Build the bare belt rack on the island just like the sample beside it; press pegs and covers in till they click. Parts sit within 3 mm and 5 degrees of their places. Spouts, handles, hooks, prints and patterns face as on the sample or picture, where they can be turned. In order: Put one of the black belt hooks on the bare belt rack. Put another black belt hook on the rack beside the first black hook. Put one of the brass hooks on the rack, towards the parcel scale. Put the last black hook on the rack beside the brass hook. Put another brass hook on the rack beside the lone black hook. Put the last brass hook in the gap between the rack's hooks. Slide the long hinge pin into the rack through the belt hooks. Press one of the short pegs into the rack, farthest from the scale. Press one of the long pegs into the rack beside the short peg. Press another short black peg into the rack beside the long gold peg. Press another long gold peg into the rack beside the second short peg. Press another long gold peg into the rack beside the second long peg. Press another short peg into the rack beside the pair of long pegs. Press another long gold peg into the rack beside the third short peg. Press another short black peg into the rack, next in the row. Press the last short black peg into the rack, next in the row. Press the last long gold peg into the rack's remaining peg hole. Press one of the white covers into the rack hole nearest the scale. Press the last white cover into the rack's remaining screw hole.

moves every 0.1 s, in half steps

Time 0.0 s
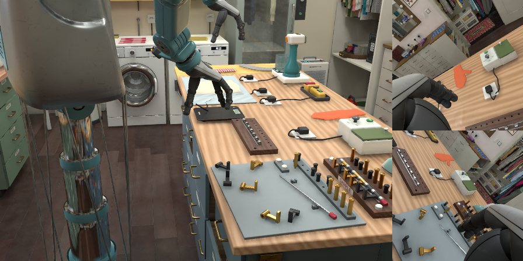C521 R508583504500600500587500549096t515488623i521606624m504606625e486488435 L529552599500600500413500451096t515512623i521394624m504394625e449509632

hold
R500504500 L500504500
R500514500e493522493 L500514500e502496504
R500528500e490540490 L500528500e503502507
R501540498e485556487 L500540500e504516505
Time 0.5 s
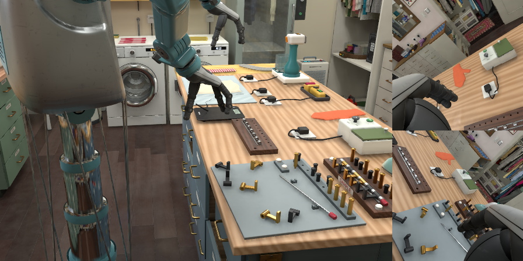C521 R508587504500600500587500549096t515488623i521606624m504606625e484493434 L529557599500600500413500451096t515512623i521394624m504394625e449509633

R503550500e483568486 L500550500e502524504
R502560501e488574489 L500558500e503530502
R500554500e495560497 L500552500e503534502
R500548500e500548500 L500546500e503534502
R500548500499500502500e502546501 L500546500e503534502
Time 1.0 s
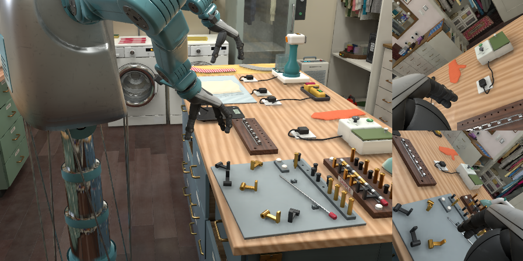C521 R508602504500600500587500550096t515488623i521606624m504606625e482510432 L529571599500600500413500451096t515512623i521394624m504394625e450518634

R500550500e503548502 L502546501e503536502
R502548501e503546502 L500546500e503536502
R502546501e503544502 L500544500e503534502
R500542500499500502500e503542502 L500540500e503532502
R500540500e503536502 L500536500e503528502
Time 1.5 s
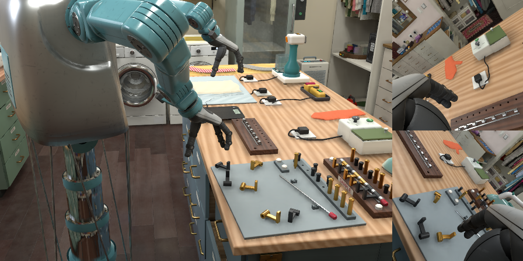C521 R508613504499600499587501549096t515488623i521606624m504606625e483522433 L529582599500600500413500451096t515512623i521394624m504394625e451527634

R500538500e503536502 L500534500e505526503
R499534502e503530502 L500530500e505526503
R500520500 L500518500e504516501
R500508500499500502500 Le499496502
hold
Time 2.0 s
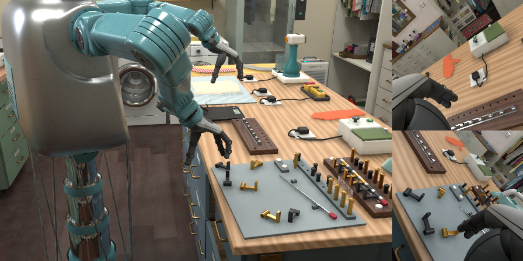C521 R508620504498600499587502549096t515488623i521606624m504606625e484528433 L529587599500600500413500451096t515512623i521394624m504394625e452531635

hold
hold
hold
hold
Ri498500500m500487500
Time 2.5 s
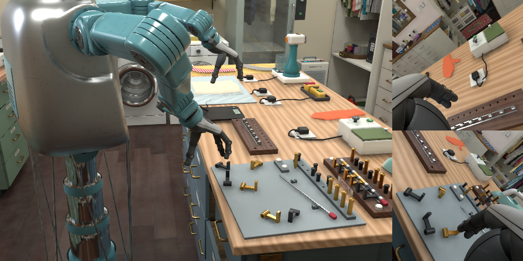C521 R508620504498600499587503549096t515488623i521606624m504606625e484528433 L529588599500600500413500451096t515512623i521394624m504394625e451531635

Ri496500500m500461491
Ri495500500m501444468
Rm502455454
Ri498500500m502478461
hold
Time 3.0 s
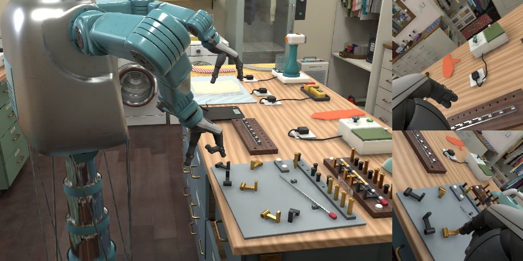C521 R508620504498600499587503549071t515488623i516605624m506544578e484528433 L529588599500600500413500451096t515512623i521394624m504394625e451531635

Rm500499493
Rm500500498
R503500500
R512498504501500496500
R535496510500500490500
R561494518499502484500
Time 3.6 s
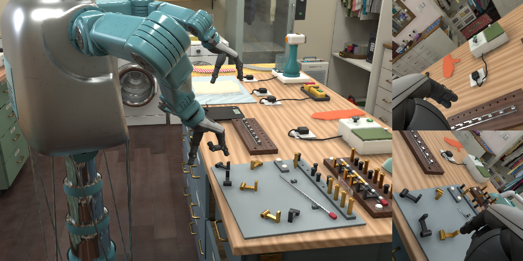C521 R510620505500600499587501550072t515488623i516605624m506544575e484530433 L529588599500600500413500451096t515512623i521394624m504394625e452531635

R588488525498506479500
R607480529498510474500
R621468529497514473500
R625460527497518476500e515590528
R623456521498522482500e515596538
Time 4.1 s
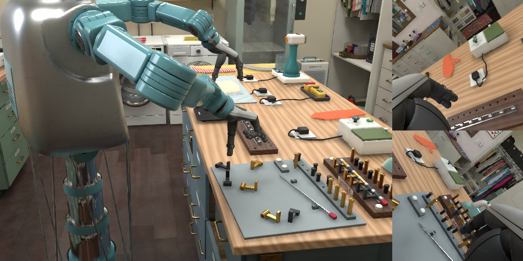C521 R541613512522598495590482540072t515488623i516606624m506544575e487549437 L529588599500600500413500451096t515512623i521394624m504394625e452531635

R611458512500524490500e516596550
R596462506500524500500e516590558
R575472504503522510500e515582565
R555484505506518516500e514572566
R538494505508514520500e511560564
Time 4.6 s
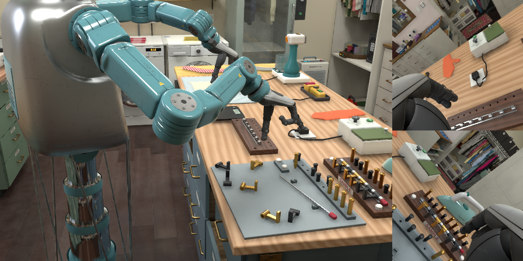C521 R564604514516598493597485521072t515488623i516606624m506544575e491572453 L529588599500600500413500451096t515512623i521394624m504394625e452531635

R521502508509508521500e507550559
R510506510509504519500e504538550
R506506509507500515500e503526537
R503504507506500509500e501514523
R499502504502500504500
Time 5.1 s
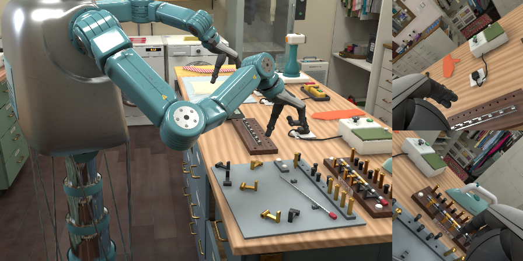C521 R567606517500600500599500517072t515488623i516606624m506544575e493581464 L529588599500600500413500451096t515512623i521394624m504394625e452531635

hold
hold
hold
L487502515500502500500
L474506533
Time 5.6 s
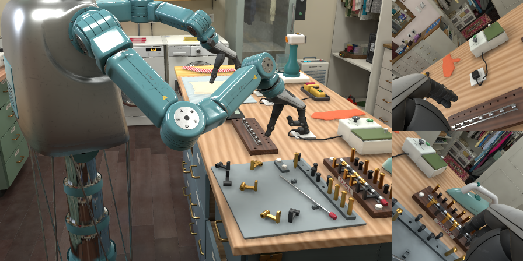C521 R567606517500600500599500517072t515488623i516606624m506544575e493581465 L528588600500600500413500451096t515512623i521394624m504394625e451531636

L460508553500504500500
L451510566500506500500
L446512570500508500500
L446514570499508502500
L446512570499506502500
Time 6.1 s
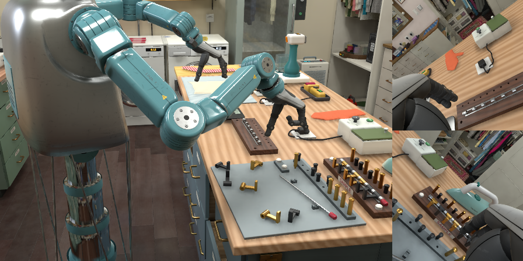C521 R567606517500600500599500517072t515488623i516606624m506544575e493581465 L514591618500600500410500457096t515512623i521394624m504394625e438531654

L446512570500506500500
L446514570502506501500
L446514570500506503500
L446512570499508502500
L446512570500508500500
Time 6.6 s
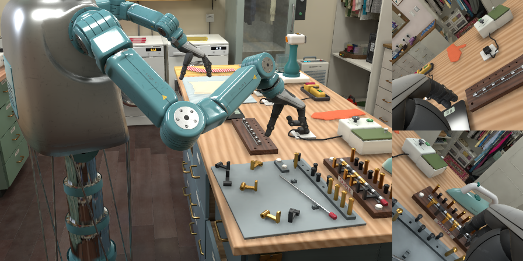C521 R567606517500600500599500517072t515488623i516606624m506544575e493581465 L499594637500600500407500463096t515512623i521394624m504394625e419532668

L446512570500506500500
L448512571500506500500
L448512571500506500500
L446512570499506502500
L446512570499508502500
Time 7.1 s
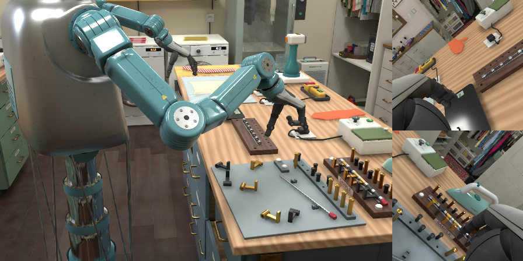C521 R567606517500600500599500517072t515488623i516606624m506544575e493581465 L485597656500600500405500468096t515512623i521394624m504394625e397534676

L446512570500508500500
L446512570500506500500
L447512568500506500500
L457510558
L468508541502504501500
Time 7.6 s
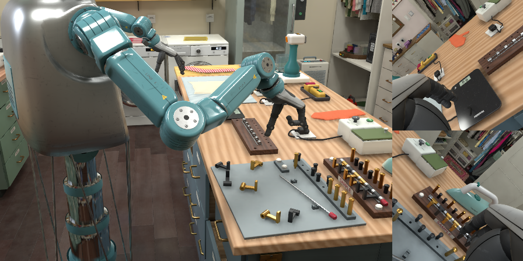C521 R567606517500600500599500517072t515488623i516606624m506544575e493581465 L472600673501600500404500474096t515512623i521394624m504394625e379535677

L485504521
L495502507
hold
L500500500
R500500497t500503501i500498501
R498506489500494500500t500508501i500492501
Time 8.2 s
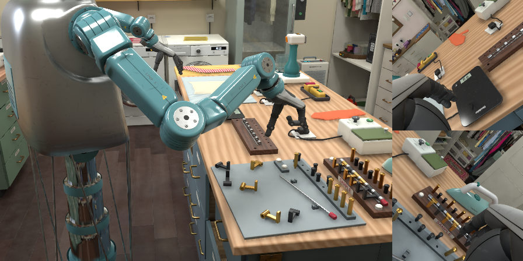C521 R567606517500600500598500518070t515489624i516604624m506544575e493581464 L470601675500600500403500475096t515512623i521394624m504394625e376535677

R499512477500486500500t500511501i500488501
R497522459500476500500t500512500i500489500
R495530448502468501500t500512500i500493499
R496534441502466501500t500512500i500492499
R494532439500464500500t500514500i500488500
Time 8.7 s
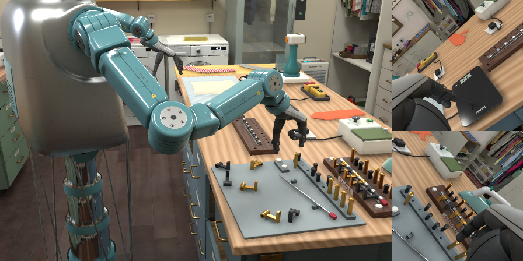C521 R566613504500600500591500542042t515508624i516586625m506544575e487578453 L470601675500600500403500475096t515512623i521394624m504394625e377535677

R494532439500464500500t500513500i500488500
R496532441500464500500t500511500i500488500
R497534439500464500500t500509500i500488500
R497536439500464500500t500508500i500490500
R496540441500464500500t500502500i500495500
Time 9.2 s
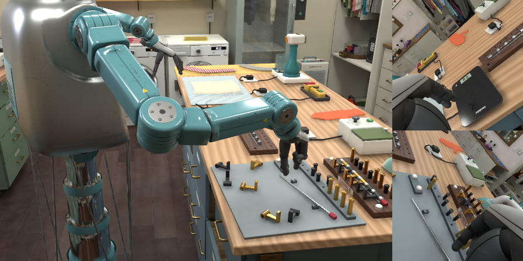C521 R564621490500600501574500567018t515523624i516569625m506544575e482573445 L470601675500600500403500474096t515512623i521394624m504394625e377535677

R494544442500464500500t500503500i499497500
R495552445500466500500t500502499i500497499
R496558450498468499500t501512497i501488497m500500497
R497556466498478499500t500501500i500499500m500500499
R497546483498488499500t501507499i501494499m500500499
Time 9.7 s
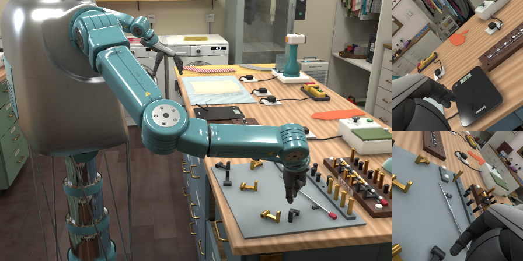C521 R563634476500600501552499585006t516531623i516561624m506544573e484575448 L470601675500600500403500474096t515512623i521394624m504394625e377535677

R496528495t499496501i499506501m500500502
hold
R501500498i499505501m500500501
hold
R500502500
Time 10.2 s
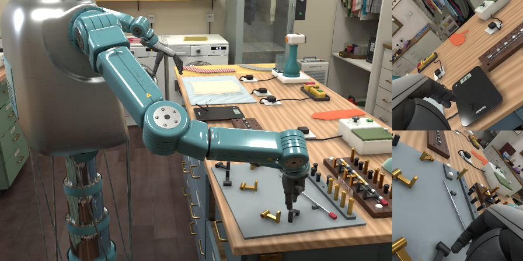C521 R563638475500600500551500586013t515527624i515566625m506544574e484576450 L470601675500600500403500474096t515512623i521394624m504394625e377535677

R500516500
R500532500499498502500
R500538500
R500536500
R500524500
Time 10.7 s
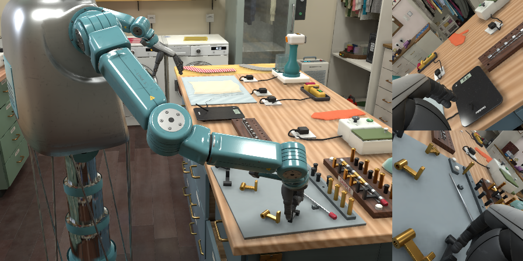C521 R563646475499600500550500587013t515527624i515566625m506544574e486579454 L470601675500600500403500474096t515512623i521394624m504394625e377535677

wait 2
Rt500502500i500498500
Rt500504500i500496500
Ri500496500
Rt500504500i500496500
Ri500495500
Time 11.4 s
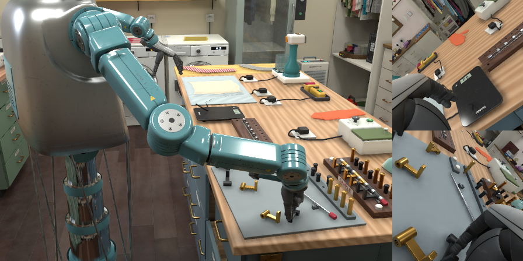C521 R563646475500600500550501587007t515531624i515562625m506544574e486579454 L470601675500600500403500474096t515512623i521394624m504394625e377535677

Rt500503500i500495500
Rt500503500i501495500
Rt500503500i501495500
Rt500503500i501495500
Rt500501500
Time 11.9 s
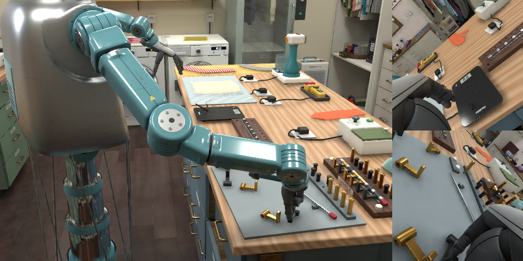C521 R563646475500600500550500587000t515535624i516556626m506544574e486579454 L470601675500600500403500474096t515512623i521394624m504394625e377535677

Rt500503499i500495498m500500499
Rt501509497i501491496m500500497
Rt501513496i502488495
Rm500500497
Rt501513496m500500497
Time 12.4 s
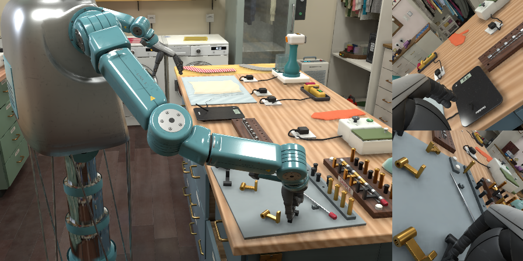C521 R563646475500600500550501587000t515536624i516554625m506544572e486579454 L470601675500600500403500474096t515512623i521394624m504394625e377535677

Rm500500497
Rm500500497
R500496500
R500480503t502512496m500500497
R499460509500502500500
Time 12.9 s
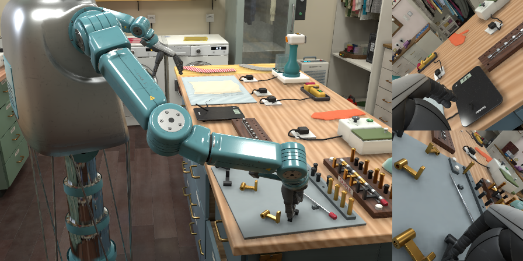C521 R563645476500600500550500587000t515536624i516554625m506544567e486579453 L470601675500600500403500474096t515512623i521394624m504394625e377535677

R496442529500506500500m500500497
R494436554500512500500
R493444576500516500500
R491458589502520501500m500501498
R488470600502522501500
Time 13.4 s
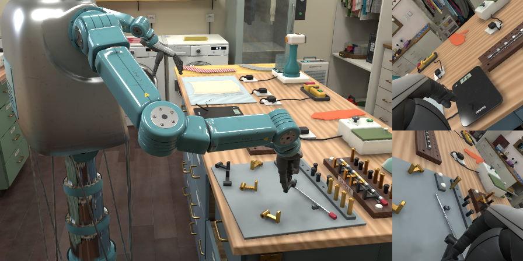C521 R562631488500600499558501581000t515536624i516554625m506544564e482576448 L470601675500600500403500474096t515512623i521394624m504394625e377535677

R489478605502522501500
R490486608501524498500
R489490610501524498500
R489494610502524501500
R490496611502524501500
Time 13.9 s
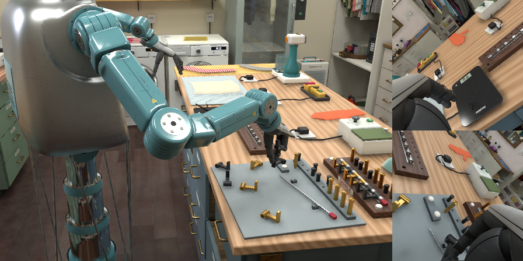C521 R559627517500600499574501567000t515536624i516554625m506545563e486583458 L470601675500600500403500474096t515512623i521394624m504394625e377535677

R489498612501524498500
R488500611501524498500
R488500611500524500500
R489500612500524500500
R489500612500524500500
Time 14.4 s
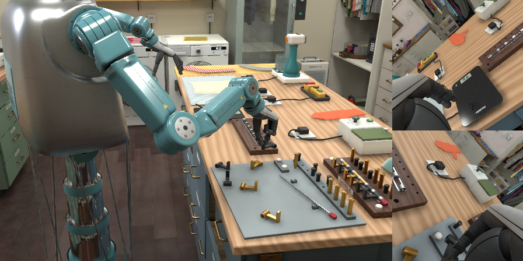C521 R556626547499600500587500549000t515536624i516554625m506545563e489592483 L470601675500600500403500474096t515512623i521394624m504394625e377535677

R488502611500524500500
R489504610501524498500
R488506607501524498500
R488510607500522500500e507480598
R489514605498522499500e508470596
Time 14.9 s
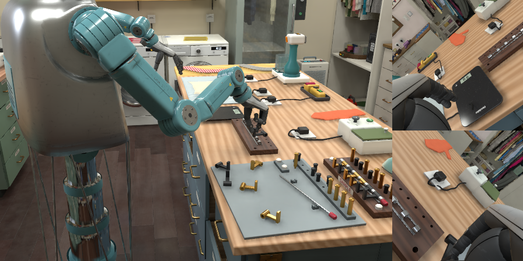C521 R552628580499600501596501527000t515536624i516554625m506545563e490592512 L470601675500600500403500474096t515512623i521394624m504394625e377535677

R491522596500522497500e497466598
R489530588501518498500e489464595
R492536563500512500500e493466569
R496538534500508500500e499476539
R499526512e502488514
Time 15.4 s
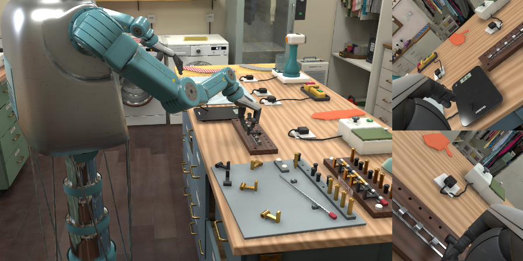C521 R550636599500600499599500512000t515536624i516554625m506545563e489583532 L470601675500600500403500474096t515512623i521394624m504394625e377535677

Re502498501
hold
hold
R501504498500504500500
R502508497500508500500
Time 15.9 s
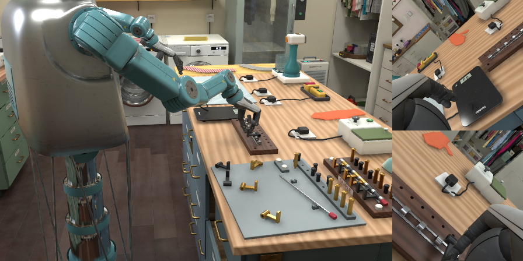C521 R550638599500600500599500511000t515536624i516554625m506545563e489582533 L470601675500600500403500474096t515512623i521394624m504394625e376535677

R501506498e506492502
R500506500e508492499
R500508500e507494497
R500510500e506496499
R501512498e504496501
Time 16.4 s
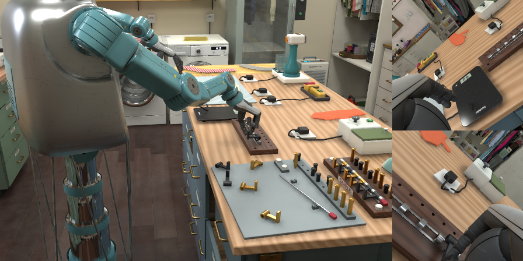C521 R550640599500600500600500509000t515536624i516554625m506545563e491581533 L470601675500600500403500474096t515512623i521394624m504394625e377535677

R500516500e502496501
R500518500e502496504
R500516500e502496504
R499510502
hold
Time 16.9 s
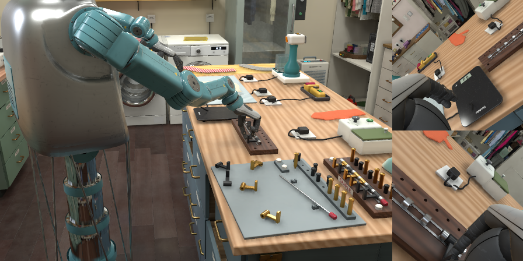C521 R551643599500600500600500508000t515536624i516554625m506545563e491580534 L470601675500600500403500475096t515512623i521394624m504394625e377535677

R500500500
hold
Rt501509497i501491497
Rt500503499i500497499
Rt500499500i500501500
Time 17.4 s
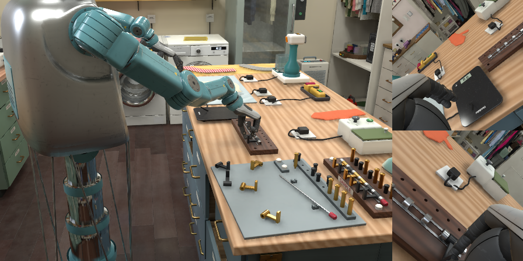C521 R550644599500600500600500509000t515535624i516555626m506545563e491580534 L470601675500600500403500474096t515512623i521394624m504394625e376535677

Rt500499500i500501500
Rt500498500i500502500
Ri500502500
Rt500494500i499508500m500500502
hold
Rt500497500m500499507
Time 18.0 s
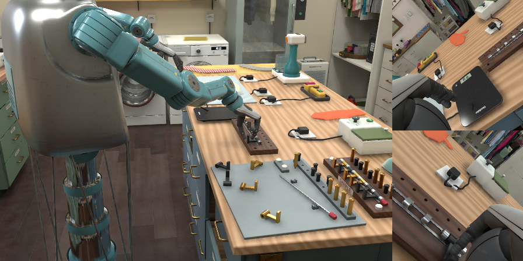C521 R551644599500600500600500509010t515529624i516563626m507545565e491580534 L470601675500600500403500474096t515512623i521394624m504394625e376535677

Rm500499504
R500496500m500499507
R500480500m500500505
R500460500m500500505
R500438500
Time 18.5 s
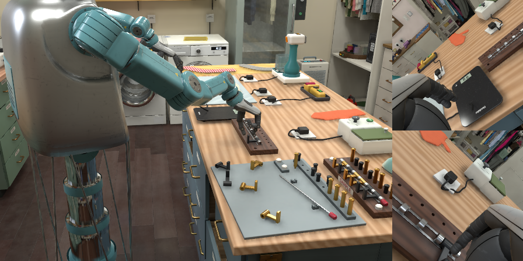C521 R550639599500600500600500509010t515529624i515564626m507543573e492580532 L470601675500600500403500474096t515512623i521394624m504394625e376535677

R501424498
R500430500
R500448500
R500472500
hold
